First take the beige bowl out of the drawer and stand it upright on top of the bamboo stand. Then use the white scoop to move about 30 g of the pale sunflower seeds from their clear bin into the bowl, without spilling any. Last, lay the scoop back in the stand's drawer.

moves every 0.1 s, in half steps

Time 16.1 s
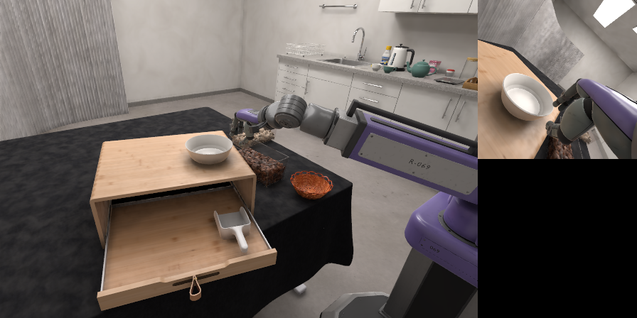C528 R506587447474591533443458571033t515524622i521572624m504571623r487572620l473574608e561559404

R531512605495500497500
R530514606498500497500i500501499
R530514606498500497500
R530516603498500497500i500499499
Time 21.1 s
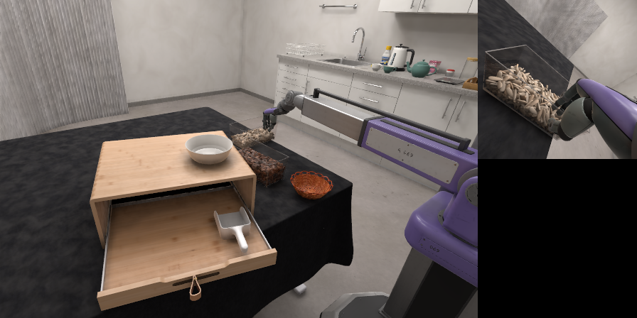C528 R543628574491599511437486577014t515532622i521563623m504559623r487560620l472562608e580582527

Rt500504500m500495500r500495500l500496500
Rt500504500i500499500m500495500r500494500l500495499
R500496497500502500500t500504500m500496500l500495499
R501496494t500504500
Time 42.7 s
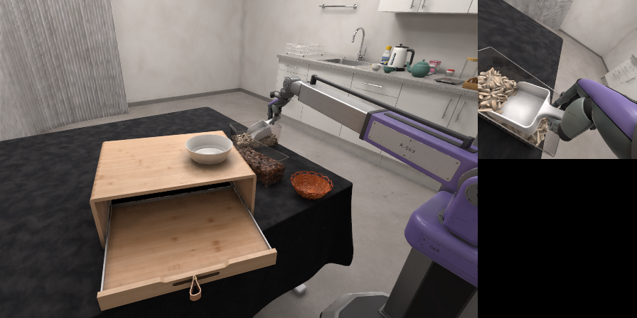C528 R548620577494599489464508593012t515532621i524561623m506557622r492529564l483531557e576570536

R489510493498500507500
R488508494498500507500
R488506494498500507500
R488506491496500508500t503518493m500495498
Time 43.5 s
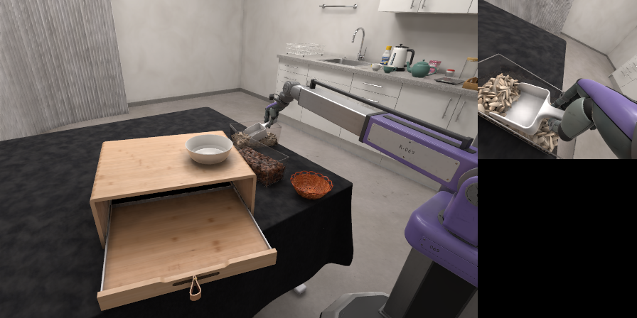C528 R543624575483597484464509593012t514532621i524561623m506557622r492529564l483531557e577575536

R487504493498500507500
R488502491498500507500
R488500491498500507500
R489498493497500510500
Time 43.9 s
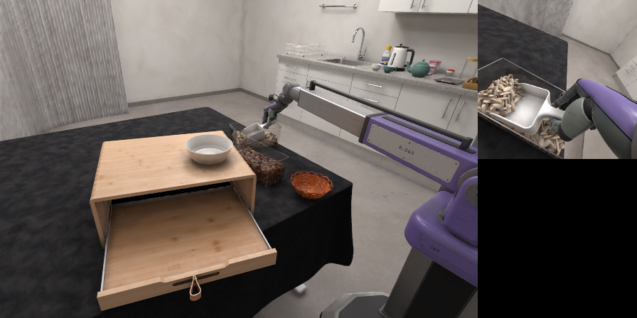C528 R541625574479596482463509593012t514532621i524561623m506557622r492529564l483531557e577576536

R488498494497500510500
R489496493498500507500
R489494493498500507500
R491494495496500508500
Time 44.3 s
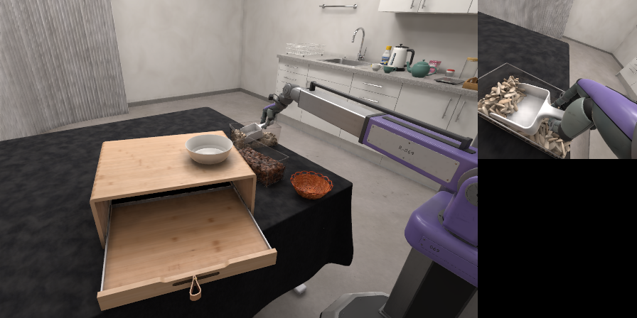C528 R538625573473594481463508592012t514532621i523561623m506557622r492529564l483531557e577577536

R495494497497500510500
R498494497496500511500t505518493
R499494498495500514500
R502494499495500517500
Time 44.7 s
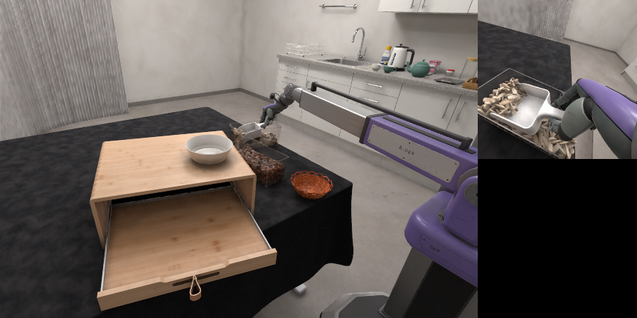C528 R537624573466592478462508592012t514532621i523561623m506557622r492529564l483531557e579578537

R504490499492500519500
R508488501492500522500
R512484503490500526500
R518482504488500530500
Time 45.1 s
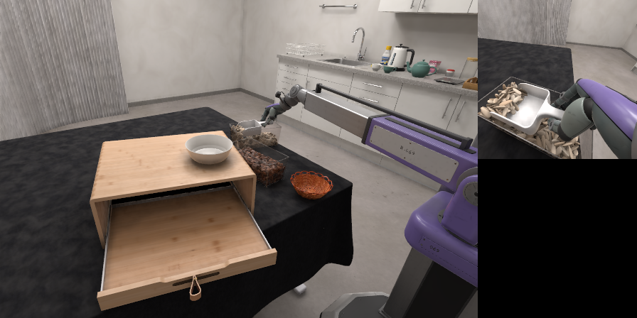C528 R538622573453584472461508592012t515532621i524561623m506557622r492529564l483531557e586580539

R523478507486500534500
R525476509486500537500
R523478507487500538500
R519480505487500538500
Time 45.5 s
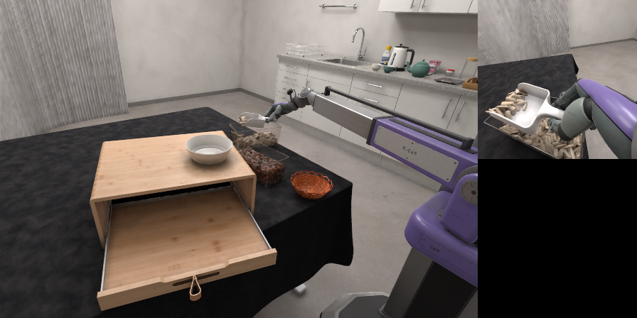C528 R543617575434566465459507591012t515532621i524561623m506557622r492529564l483531557e598584544

R515480503487500535500
R511480501488500530500
R504484499490500526500
R502488499492500519500
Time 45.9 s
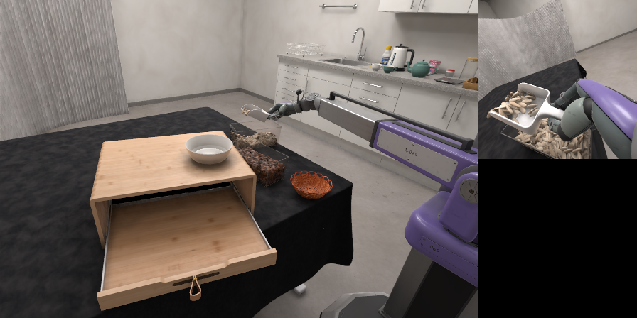C528 R544613575422548460457505590012t515532621i524561623m506557622r492529564l483531557e605590547

R502492499496500511500
hold
hold
hold
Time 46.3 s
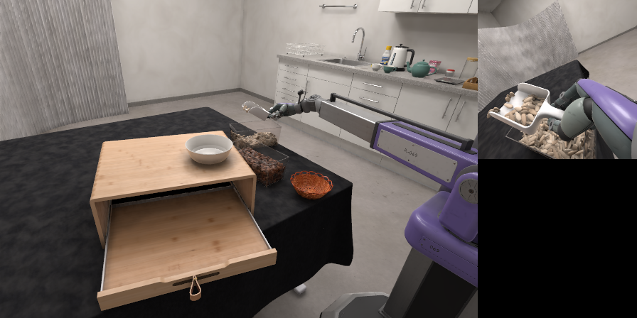C528 R545612576419542459457505590012t515532621i524561623m506557622r492529564l483531557e606591547

hold
hold
hold
hold
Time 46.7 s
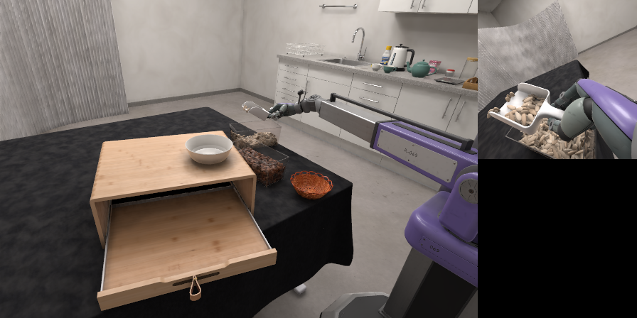C528 R545612576419542459457505590012t515532621i524561623m506557622r492529564l483531557e606591547

R504492499502500493500
R511488501506500485500
R518484504509500475500
R521482507513498467500
